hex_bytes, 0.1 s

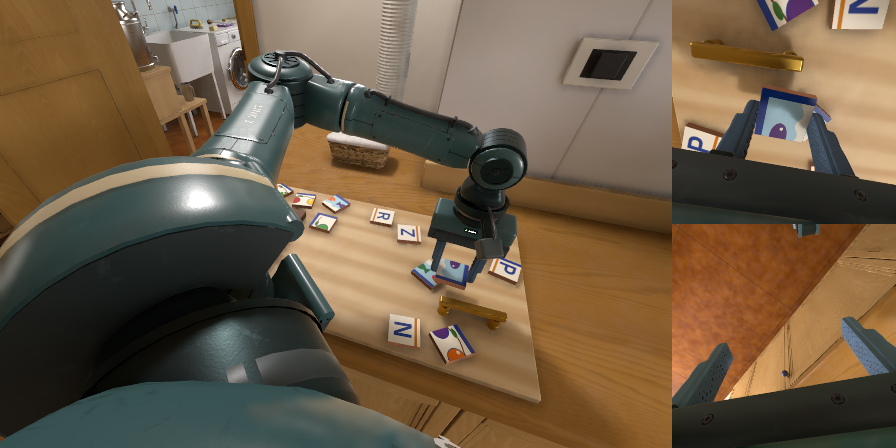R 371 146 -200, 0 100 0, -50 0 86, 110. L 201 390 330, 0 100 0, -91 0 41, 49. Base. Head 60 41. Camera 1368, 0 66 75, 100 0 0

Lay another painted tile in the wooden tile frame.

8008008008008008000008499567FB7EF8068BF9E6800800800800800
